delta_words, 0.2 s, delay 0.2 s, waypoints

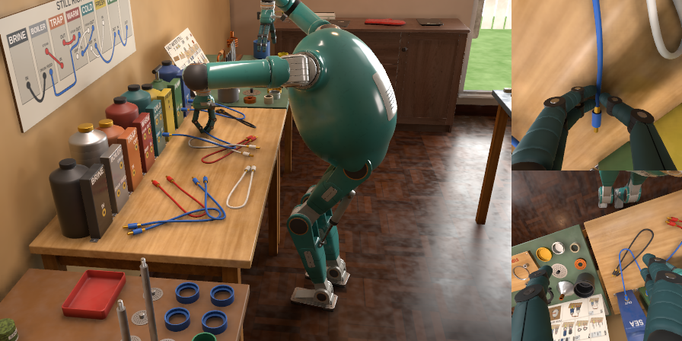R 42 521 2200, 0 100 0, -37 0 -93, 126, tips 0 -75 146, 12 74 147, -12 74 147. L -223 801 1956, -3 100 -2, -85 -4 -52, 4, tips 0 12 147, 12 -8 148, -12 -8 148. Base. Camera 821, -1 45 89, 100 2 0

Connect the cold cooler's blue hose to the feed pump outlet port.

R right 0 tipaway 0 L up 1 tipaway 0 open 36t500517498i500480498m500481498 B500500500
